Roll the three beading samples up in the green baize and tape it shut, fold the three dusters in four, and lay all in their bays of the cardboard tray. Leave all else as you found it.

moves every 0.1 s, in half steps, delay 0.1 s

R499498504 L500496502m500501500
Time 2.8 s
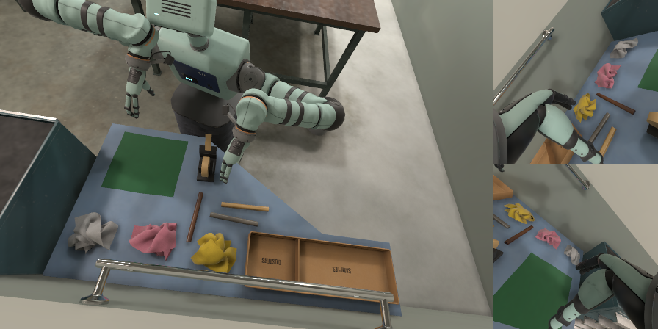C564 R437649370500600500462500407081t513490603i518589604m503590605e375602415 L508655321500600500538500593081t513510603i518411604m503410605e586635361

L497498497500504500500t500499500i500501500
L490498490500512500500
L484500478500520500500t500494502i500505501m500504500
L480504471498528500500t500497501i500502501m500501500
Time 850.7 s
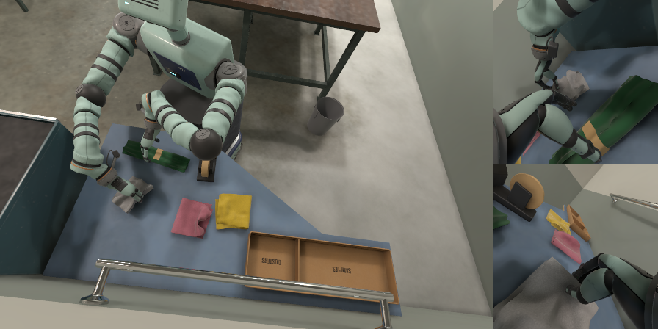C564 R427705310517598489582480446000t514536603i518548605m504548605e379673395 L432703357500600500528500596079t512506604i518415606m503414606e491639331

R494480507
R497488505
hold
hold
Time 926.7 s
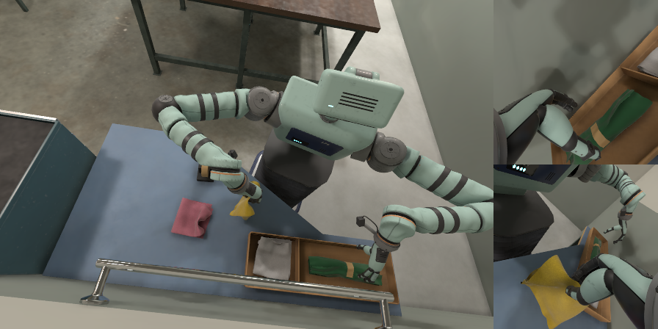C564 R525677305490599503594510468000t513535603i517548605m503548604e458643361 L616684255500600500512500599074t513504604i518418606m504417605e694633288

R520492500502526502500
R522496501502526502500
R524496503502526502500
R524494503502526500500
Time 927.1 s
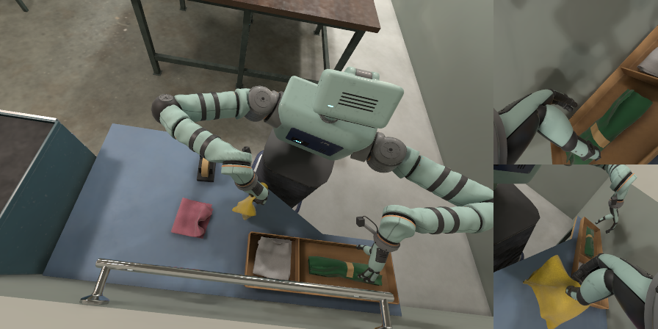C564 R530676304489599507585513449000t513535603i517548605m503548604e459640359 L616684254500600500512500599074t513504604i518418606m504417605e694633288

R524496501502528500500
R525496499502528502500
R523496499502526502500
R524496501500526502500
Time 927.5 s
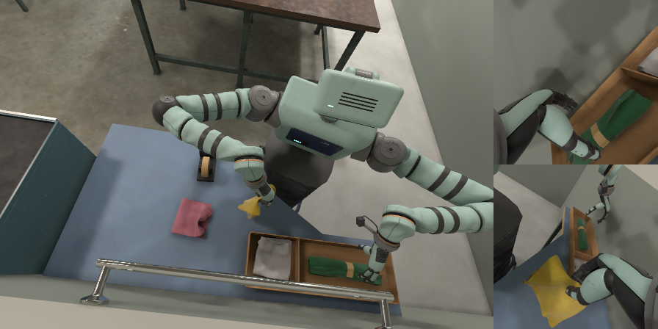C564 R535676304489599511572515433000t513535603i517548605m503548604e461637355 L616684255500600500512500599074t513504604i518418606m504417605e694633288

R524496501500528502500
R523496499502528502500
R523496499502526502500
R523496499502526500500
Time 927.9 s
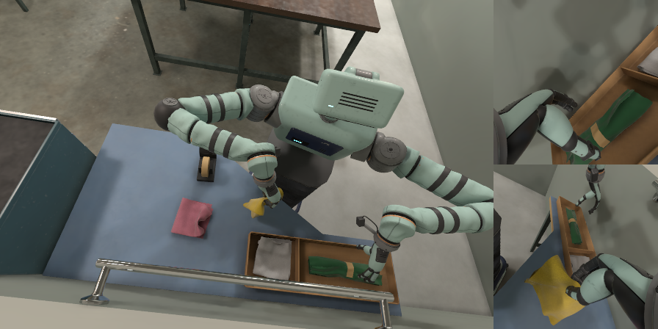C564 R541676304490599514556517419000t513535603i517547605m503548604e465633350 L616684255500600500512500599074t513504604i518418606m504417605e694633288

R523498499502528500500
R521498499500528500500
R520498500500526500500
R520498500500526500500
